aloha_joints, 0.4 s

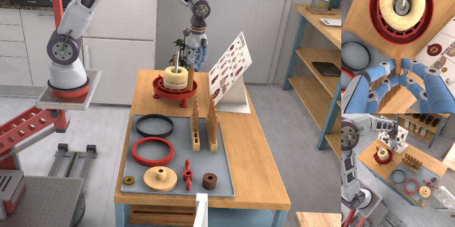R joints -7 26 101 0 53 -30, 771 70 237, 0 0 -100, 79 61 -1, 3, tips 18 -9 145, 18 10 145, -18 5 145, -18 -4 145. Torso joints 503. Base. Camera 645 -1349 859, 2 85 -53, 100 1 5
[-0.130, 0.459, 1.769, -0.005, 0.918, -0.521, 0.02, 0.018, -0.009, 0.145, 0.018, 0.010, 0.145, -0.018, 0.005, 0.145, -0.018, -0.004, 0.145, 0.503, 0.000, 0.000, 0.000]

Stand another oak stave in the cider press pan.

[-0.322, 0.574, 1.564, 0.006, 0.997, -0.563, 0.00, 0.018, 0.022, 0.125, 0.018, -0.032, 0.114, -0.018, -0.035, 0.113, -0.018, 0.035, 0.113, 0.503, 0.000, 0.000, 0.000]
